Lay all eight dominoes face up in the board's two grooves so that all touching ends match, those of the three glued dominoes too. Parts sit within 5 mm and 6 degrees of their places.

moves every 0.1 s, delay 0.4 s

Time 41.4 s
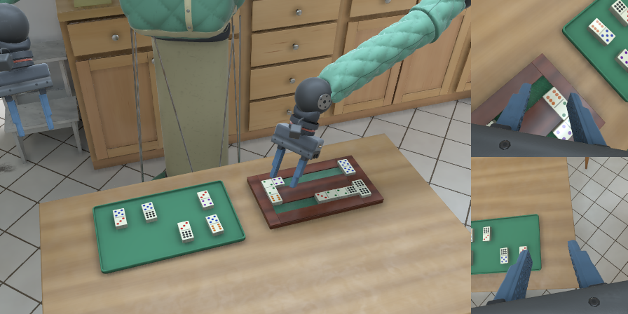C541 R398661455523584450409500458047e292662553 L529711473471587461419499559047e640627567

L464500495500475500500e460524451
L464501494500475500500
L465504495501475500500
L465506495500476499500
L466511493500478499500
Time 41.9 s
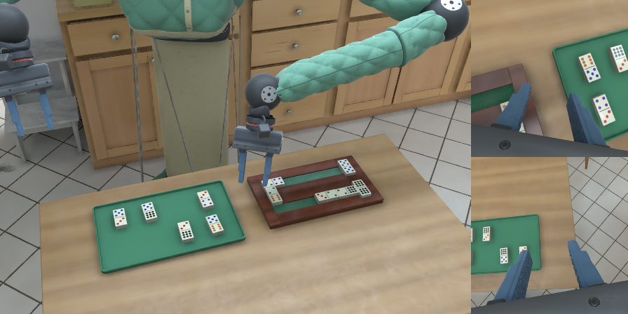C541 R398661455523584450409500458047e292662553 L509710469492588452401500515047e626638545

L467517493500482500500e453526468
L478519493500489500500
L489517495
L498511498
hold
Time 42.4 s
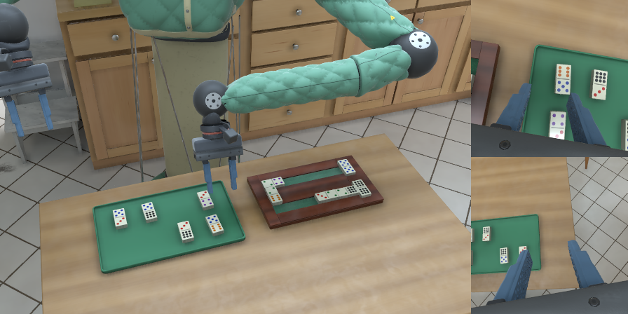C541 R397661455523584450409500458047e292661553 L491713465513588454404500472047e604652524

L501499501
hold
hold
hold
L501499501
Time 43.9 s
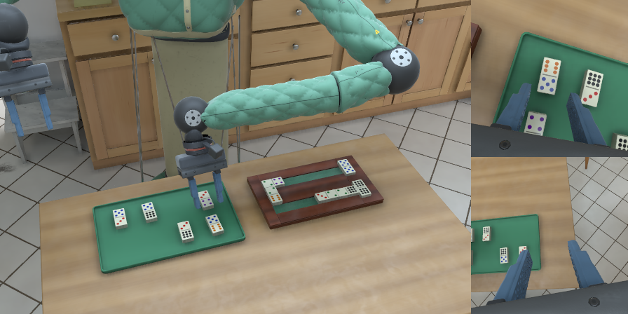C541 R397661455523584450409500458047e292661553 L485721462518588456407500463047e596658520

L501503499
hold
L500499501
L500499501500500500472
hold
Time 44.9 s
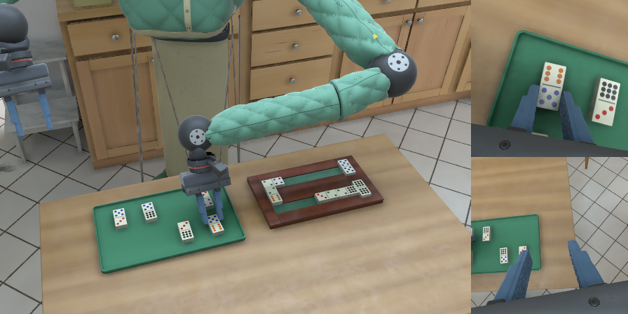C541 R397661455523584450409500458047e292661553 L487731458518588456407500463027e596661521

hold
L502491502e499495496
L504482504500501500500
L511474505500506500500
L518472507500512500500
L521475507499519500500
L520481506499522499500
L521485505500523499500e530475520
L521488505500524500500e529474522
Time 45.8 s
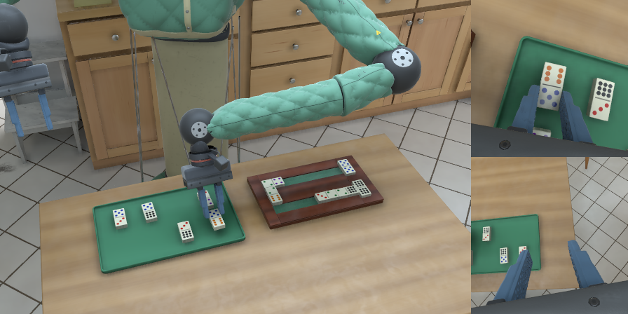C541 R397661455523584450409500458047e292662553 L489725459516588455406500466027e599658522

L521490505500524500500
L522491505500524500500
L523492506500523499500
L524493506499523499500
L524495506499523500500
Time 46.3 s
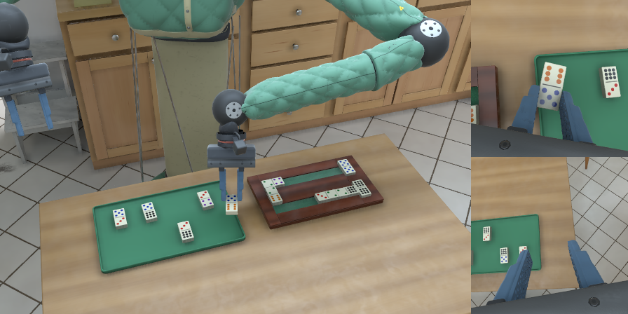C541 R397660455523584450409500458047e292661553 L499716462499587452400501504027e616645533

L524496506500523500500
L524497506500524500500e517480522
L523498506500524499500
L523500507500524499500
L524503507500524499500
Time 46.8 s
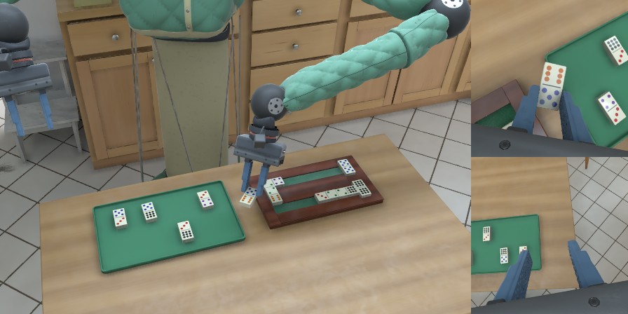C541 R398660455523584450409500458047e292661553 L511713465480587455410503544027e629634548

L524505507499524500500
L523507507499523499500
L522512507500522499500
L519517506500520499500
L514520504500514499500
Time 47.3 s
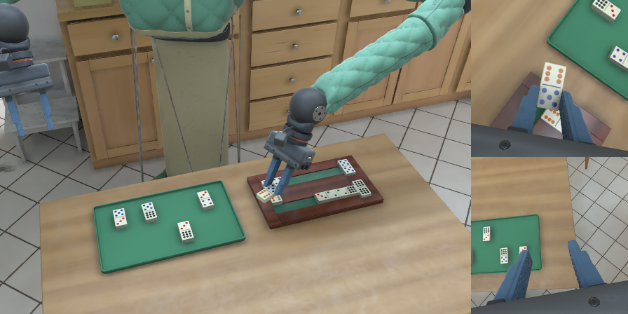C541 R398661455523584450409500458047e292662553 L524713468464587467437503578027e637626561

L507518503500507500500
L502511502
hold
hold
hold
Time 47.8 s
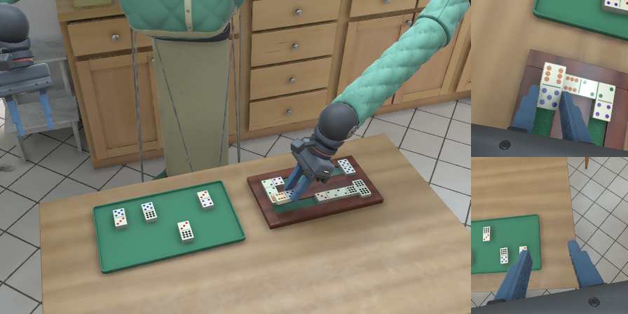C541 R398661455523584450409500458047e292662553 L535721470456588481468504595027e640625566

hold
hold
L498498501
hold
hold
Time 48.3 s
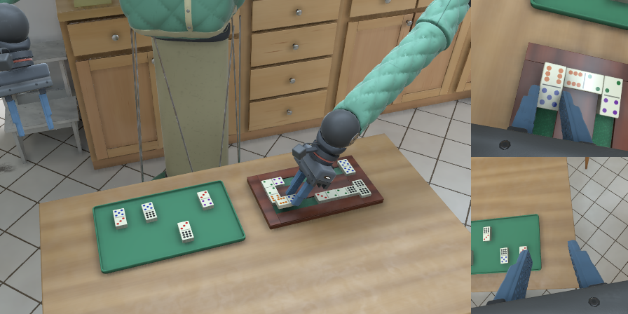C541 R398660455523584450409500458047e292661553 L535724471455587482470504595027e640626566

hold
L499502501499500499500
L499506501
L498507503
L498504505
L498502504
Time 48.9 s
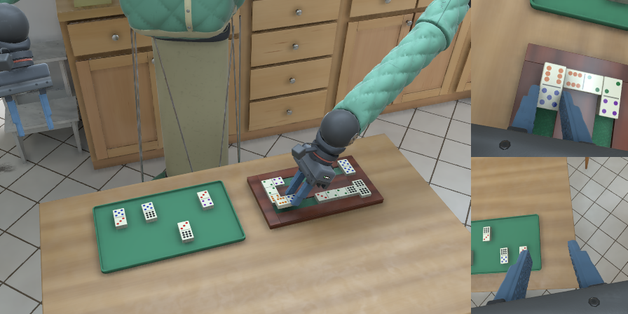C541 R398661455523584450409500458047e292662553 L535724470455588482470504595027e639626566

L499502503e496501492
L497503501501500500500
L496502500503500501500
L496501500504500501500
L498500500504500501520
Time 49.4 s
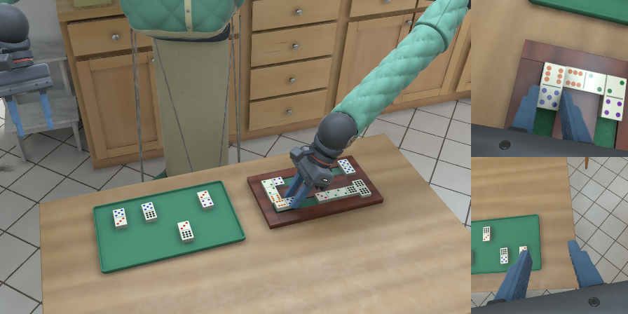C541 R398661455523584450409500458047e292662553 L535727471456588481469505595027e639627565

hold
hold
L498498501
hold
hold
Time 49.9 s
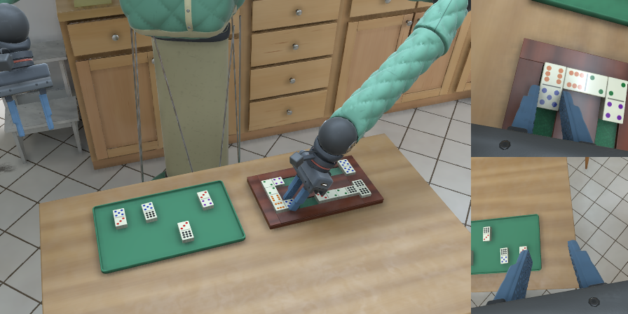C541 R398661455523584450409500458047e292661553 L534729471455588486469499595027e638627563

hold
L497490502
L493481502
L480474502500495500500
L468472503500490500500
L460476503500484500500
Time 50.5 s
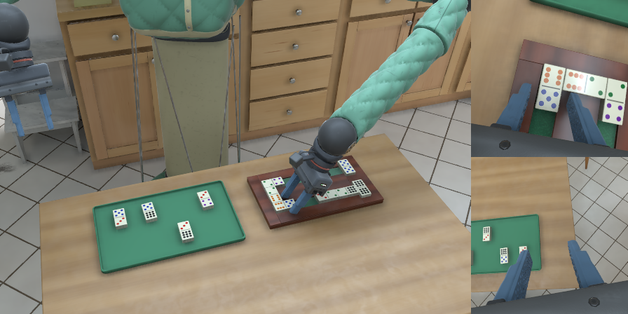C541 R398661455523584450409500458047e292661553 L534729471454588486469499595047e638627563

L458481502499478500500e487504475
L458485501499476500500
L457486501500475500500
L458489501500475500500
L458491501500475500500
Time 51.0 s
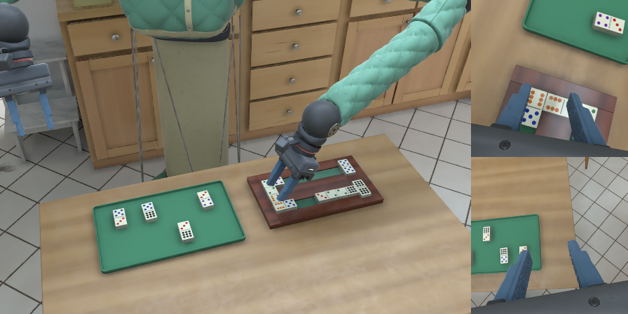C541 R398660455523584450409500458047e292661553 L522718471457588480457499590047e637626560

L458493501500475500500e469522460
L456493502499475500500e464523457
L457494502499475500500e460524457
L457496502500475500500e453527456
L458497502500475500500e449527457
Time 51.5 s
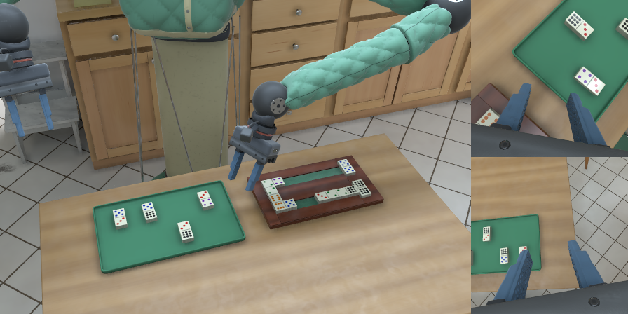C541 R398661455523584450409500458047e292662553 L501712471470588463423500563047e628633545

L458498501500475500500e446527459
L457500502499475500500e441528461
L459502502499475499500e439528465
L459504502500476500500e438528470
L458506501500476500500e437527473
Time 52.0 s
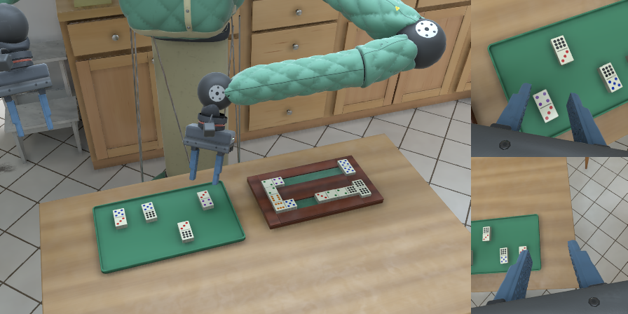C541 R397661455523584450409500458047e292662553 L481710471486588454404500528047e607645524

L460512500500479500500e439523478
L462516499500483500500e444508477
L474519497500491500500e462499483
L487517497499497500500
L498511499
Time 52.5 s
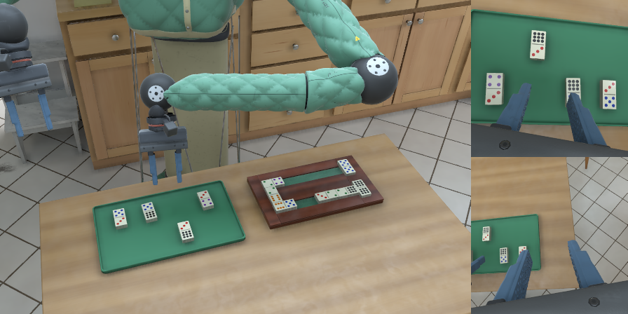C541 R397661455523584450409500458047e292661553 L457712471509588453402500480047e577659507

hold
L501499501500500500500
hold
L500500500
L502507497
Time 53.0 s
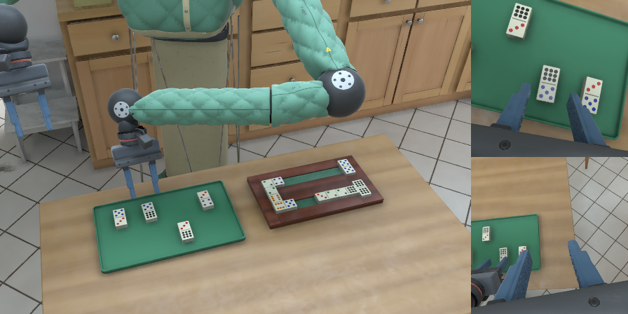C541 R397661455523584450409500458047e292661552 L445720470517588455406500465047e561662501

L504514494
L505518492
L505518492
L504515493
L503509496
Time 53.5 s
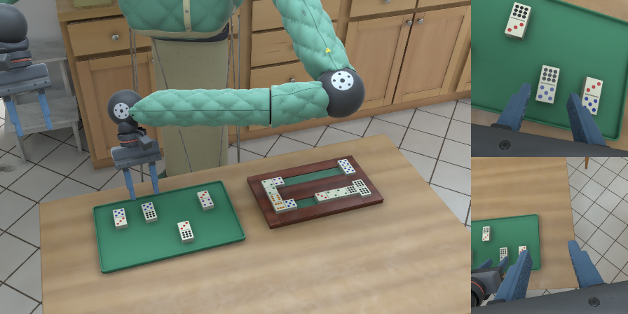C541 R397661455523584450409500458047e292661553 L445722469517588455406501465047e561662501

L502504498500499501500
hold
hold
L500498501500500500472
hold
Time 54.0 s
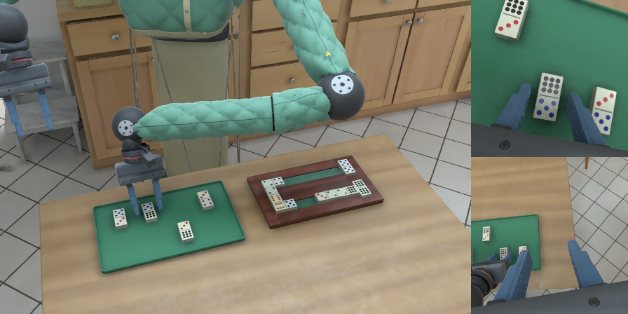C541 R397661455523584450409500458047e292661553 L447730465517588455406501465047e562665503

L501498501
hold
hold
hold
hold
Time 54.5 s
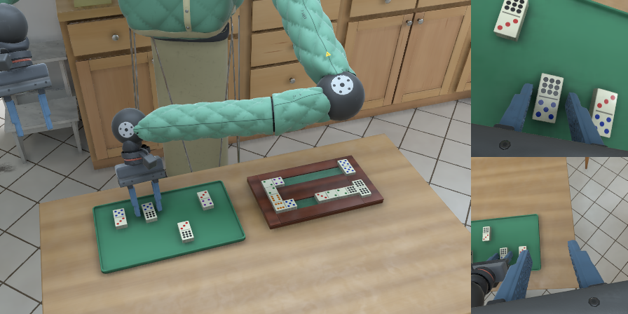C541 R397661455523584450409500458047e292661553 L447731465517588455407500464032e562666503

hold
L502499501
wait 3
L504491503
L508482506500501500500
L519475509500503500500e519485501
L531473513500506499500e532480505
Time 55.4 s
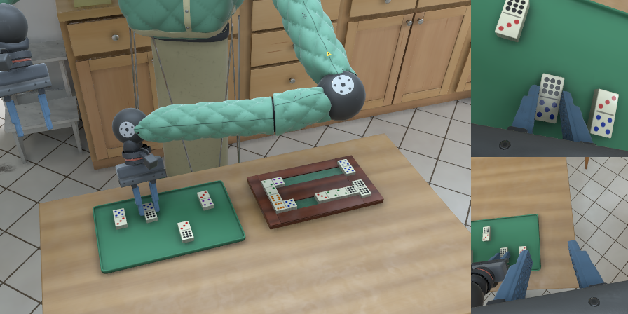C541 R397661455523584450409500458047e292661553 L447731465517588455407500464027e562666503

L543474515499512499500e548475513
L548478517499519499500e558472521
L552481517500522499500e564470528
L553484517500524499500e566469535
L553488516500524499500e565470541
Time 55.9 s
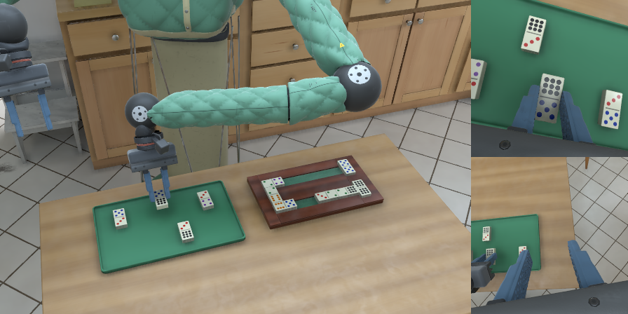C541 R397661455523584450409500458047e292661553 L456721469515588454404501470027e571660504

L553489516499524499500e563469547
L552491516500524499500e559470552
L553492517500524499500e556469557
L553494517500524499500e551470560
L554495517499524499500e546471563
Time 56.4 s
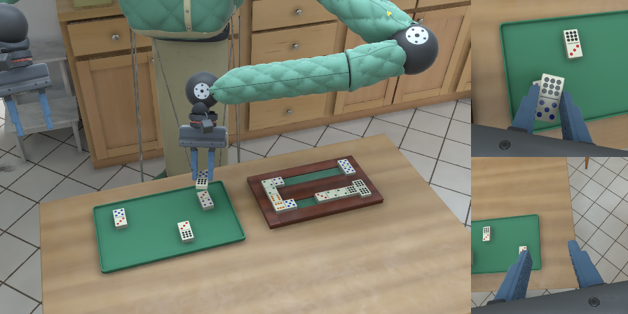C541 R397661455523584450409500458047e292661553 L483713477497587451401502510027e604644520

L554496517499524499500e541472565
L552498517499523499500e533474562
L553499517499524498500
L552502517500524498500
L552503517500523498500
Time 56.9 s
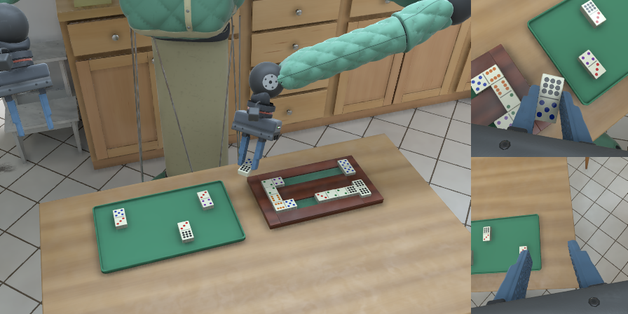C541 R398661455523584450409500458047e292662553 L510710486478587455414505551027e633628552

L549504516500522499500
L550507516499522499500
L549509517499522499500
L547514516499518498500
L542519514500512499500
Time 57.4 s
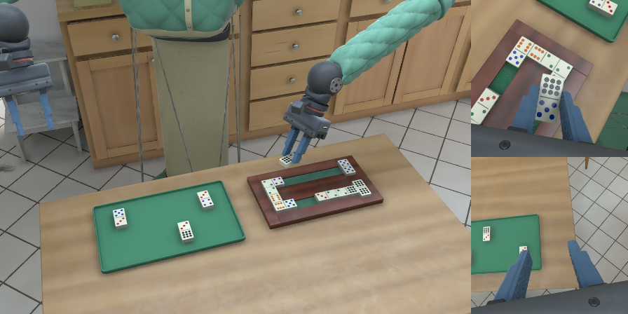C541 R398660455523584450409500458047e292661553 L535711494465587465439507579027e647617585

L529521509500506499500
L515519505500503499500
L506513503
hold
L499500502
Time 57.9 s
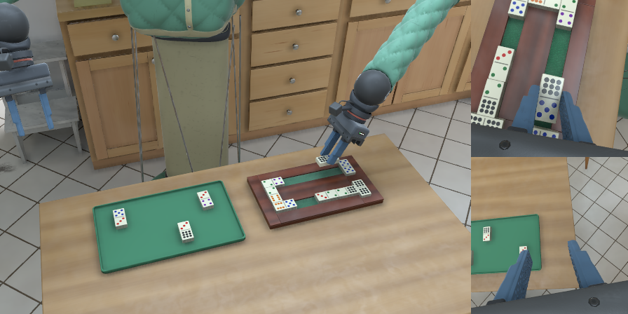C541 R398660455523584450409500458047e292661553 L562719502456587478468508594027e650612605

hold
hold
hold
hold
L498498500
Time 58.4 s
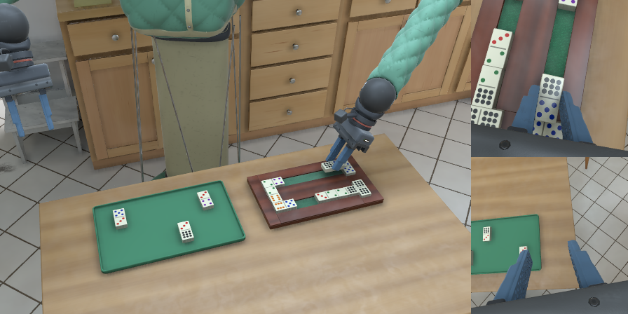C541 R398661455523584450409500458047e292661553 L564724503457587478470509595027e650612605

L497498500
hold
hold
hold
L500501501500499500500
L500505501
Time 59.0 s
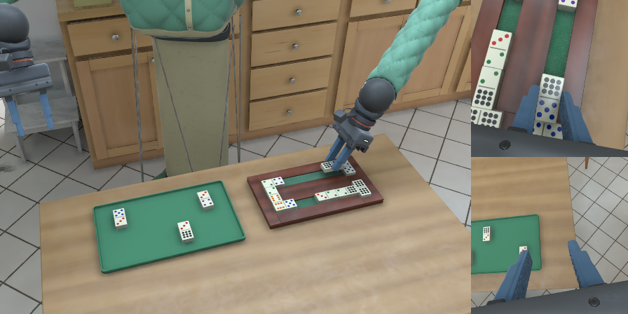C541 R398661455523584450409500458047e292661553 L564724503457587478470509595027e650612605

L499506501
L499505501
L499503501
L499502502
L500500503
L501500504
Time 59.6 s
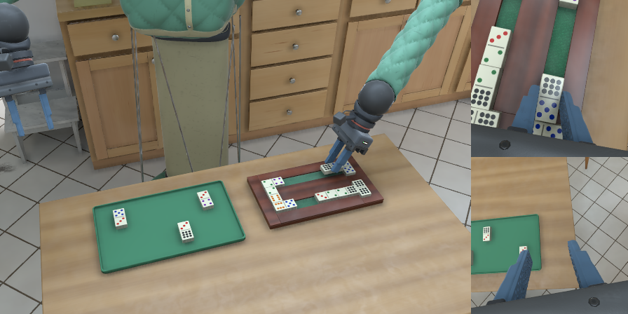C541 R398661455523584450409500458047e292661553 L564726503457587478469508595027e650613604

L502500504501500501500
L501501502503500501500
L501501501506500502500
L500500501507500502520
L500499501505500501500
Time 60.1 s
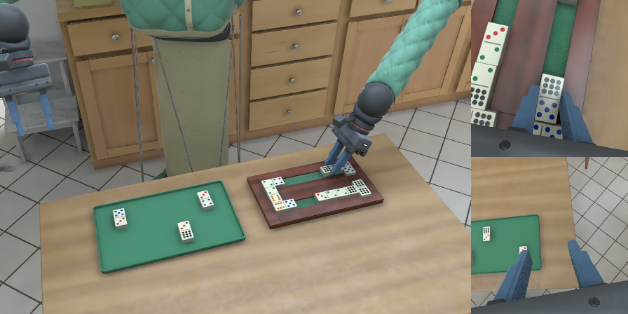C541 R398661455523584450409500458047e292661553 L564728503457587478469509595027e650613604

hold
hold
hold
hold
hold
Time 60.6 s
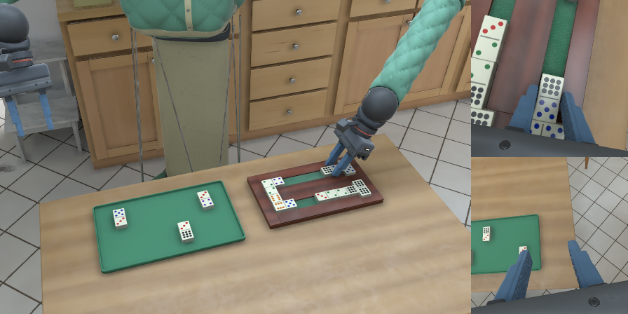C541 R398661455523584450409500458047e292661553 L565729503454588485469500595041e650614601

L497490500
L493481500500499500500
L481474498500495500500
L468472495500490500500
L461475492500483500500
L459480491500478500500
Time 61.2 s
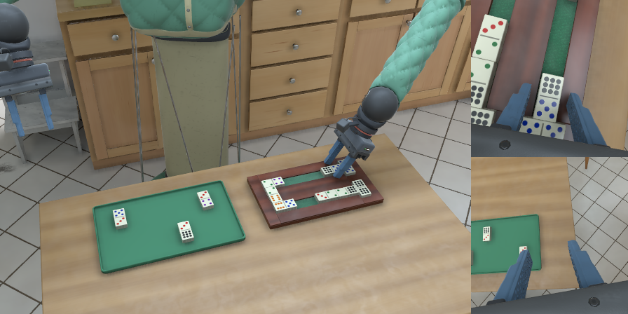C541 R398661455523584450409500458047e292661553 L565729503454588485469500595047e650614602

L459485491500476500500
L459488491500476500500
L460490492501476500500e490509456
L458490491501475500500
L458490490500474500500
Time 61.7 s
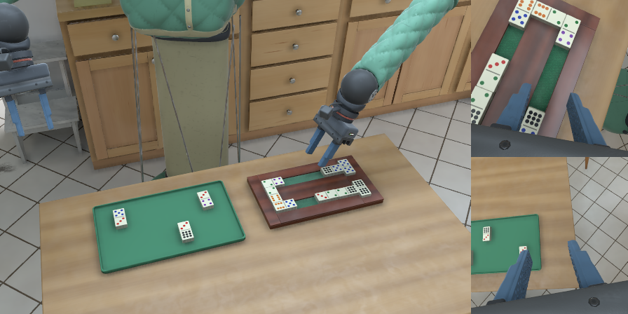C541 R398661455523584450409500458047e292661553 L550716500459588476449500586047e649614598

L456492491500474500500
L459495492500475500500
L459496492500475500500e470519436
L459497491500475500500
L458497491500475499500
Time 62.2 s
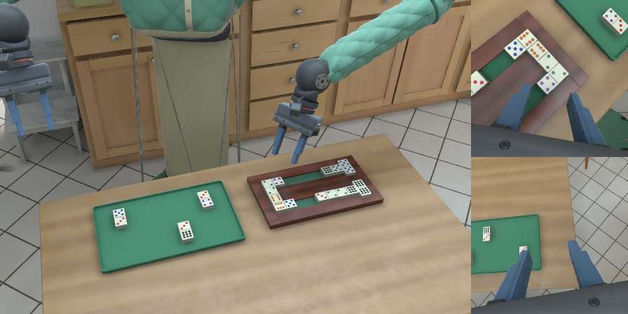C541 R398660455523584450409500458047e292662553 L529711494473588462418499557047e644619578

L458500492501475499500
L459501492500476500500
L459503492500475500500e447525443
L461506491500476499500e445525448
L460511490500479499500e444526453
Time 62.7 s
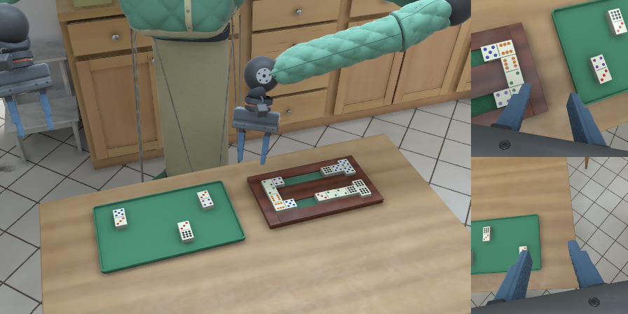C541 R398661455523584450409500458047e292662553 L508710489492589454401499515047e629629547

L462517490501483500500e449528464
L472519491500490500500e463520476
L486517494500496500500
L497511498
L501504500
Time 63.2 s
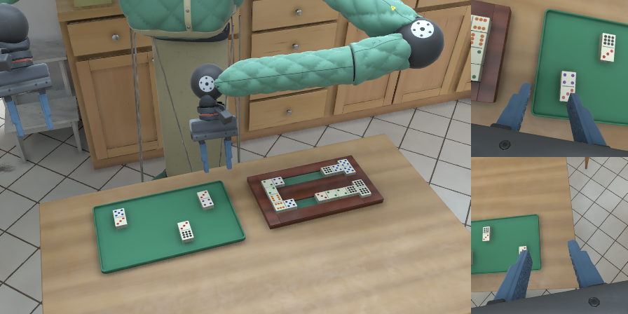C541 R397661455523584450409500458047e292662553 L489712484511589455403500477047e604643520

hold
hold
L500499501
hold
L501499501
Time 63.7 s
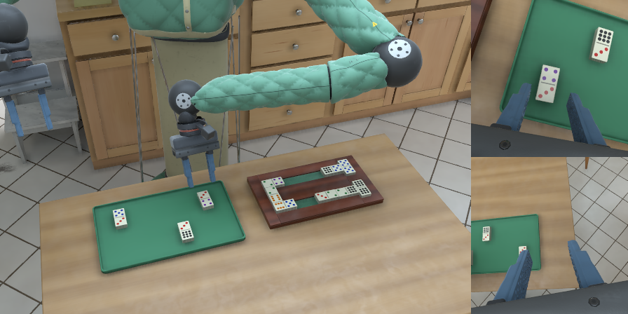C541 R397661455523584450409500458047e292661553 L479721480516589458407500464047e594649514

L502499502
hold
hold
hold
L502506497
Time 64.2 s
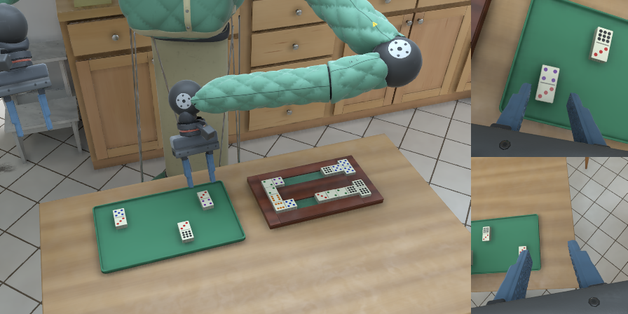C541 R397661455523584450409500458047e292661553 L479721480516589458406500465047e594649514

L503514494
L504519492
L504519492499500500500
L504515494
L503509496
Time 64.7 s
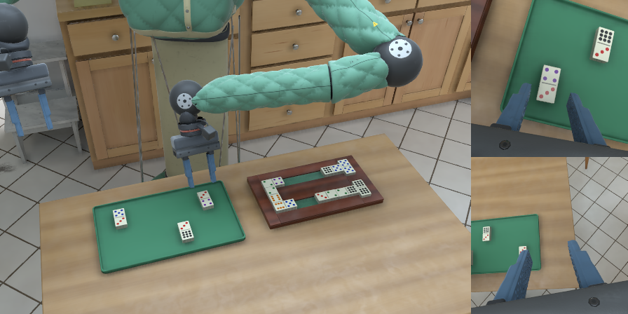C541 R397661455523584450409500458047e292661553 L480722480516589458406500465047e594649514

L502503498
hold
L500499501
L500499501500500500472
hold
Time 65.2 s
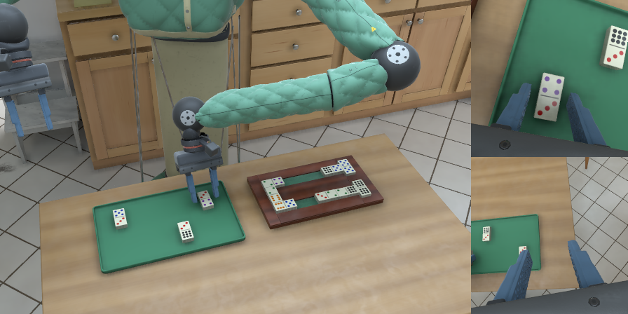C541 R397661455523584450409500458047e292661553 L482730476516589457407500465047e594653516

hold
hold
hold
hold
hold
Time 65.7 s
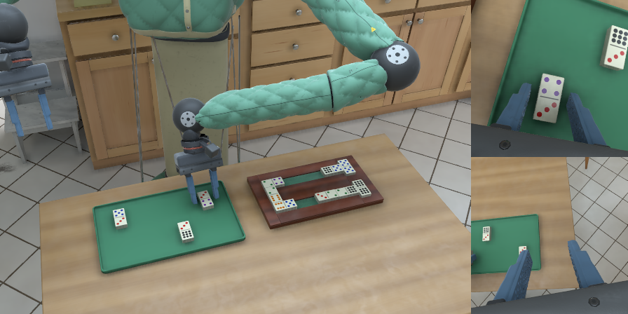C541 R397661455523584450409500458047e292661553 L482731476516589457406500465043e594653516

hold
L502491503
L505482504500501500500e505489499
L513474507500506500500e516481505
L520472509500512500500e527476513
L525476510500518499500e534475520
L525481509499522499500e535475524
L526486509499524499500e535476528
